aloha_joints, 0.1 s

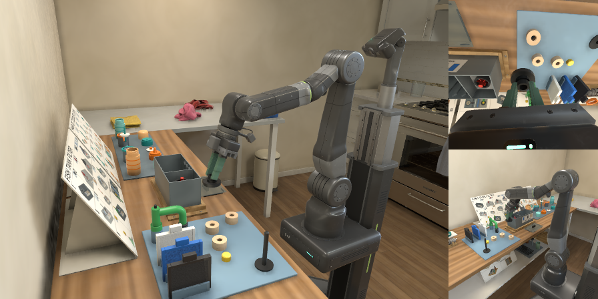R joints 0 10 90 2 58 -4, 513 -60 171, 38 3 -93, -5 100 1, 24. Torso joints 341. Base. Camera 908 745 573, -45 -83 -34, -88 47 3
[0.003, 0.169, 1.579, 0.037, 1.005, -0.065, 0.22, 0.341, 0.000, 0.000, 0.000]

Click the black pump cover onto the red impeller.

[0.118, 0.237, 1.487, 0.051, 1.035, -0.133, 0.00, 0.341, 0.000, 0.000, 0.000]
